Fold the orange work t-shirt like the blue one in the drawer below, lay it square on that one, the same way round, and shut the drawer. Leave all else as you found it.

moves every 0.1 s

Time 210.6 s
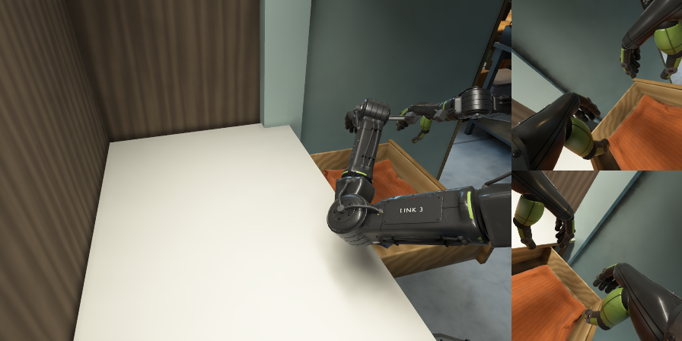C537 R620636483486596524451472582046t515516624i521577625m504577625r487578622l472580610e713612457 L579636475503596527488527405046t515484624i521423626m504423625r487422621l472421609e549625375

R508484473501500500500e502495502 L507483474
R508487475e501497501 L507486476
R506490480501500500500 L506489481500501500500
R504492484 L504492486
R502496491 L503496492500500500500
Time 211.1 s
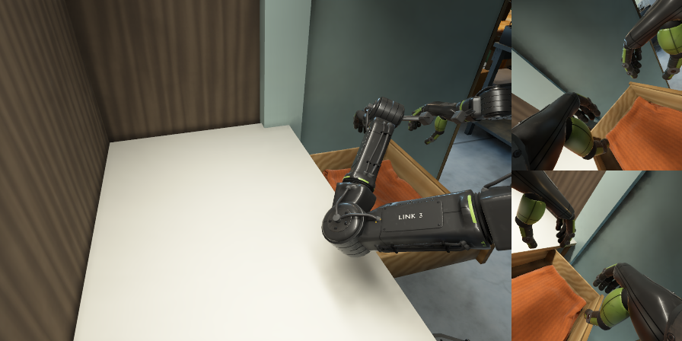C537 R623630472485596525451471582046t515516624i521577625m504577625r487578622l472580610e714611458 L582630465503596529488529405046t515484624i521423626m504423625r487422621l472421609e545625369

R501498497 L501498497
hold
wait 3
L501499500
hold
hold
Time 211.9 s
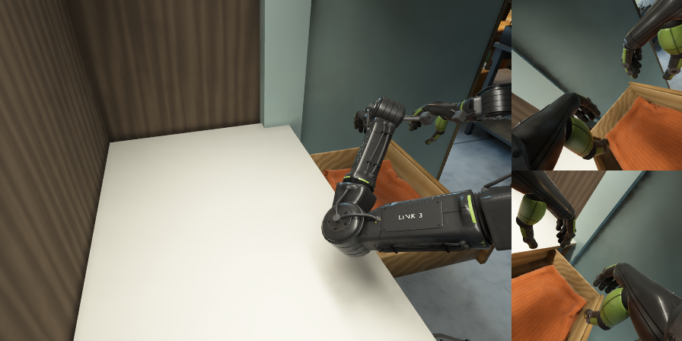C537 R623630472485596525451471582046t515516624i521577625m504577625r487578622l472580610e713611458 L582630465503596528488529405046t515484624i521423626m504423625r487422621l472421609e545625369

hold
R510499499501498501500t500506500i500495500m500495500r500495500l500497500 L501498496
R521501498502496502500 L501497493
R531504498502493503500i500495500m500495500r500494500l500497500 L502496489
R537506498503491503500t500504500i500495500m500495500r500494500l500497500 L503496486500499500500
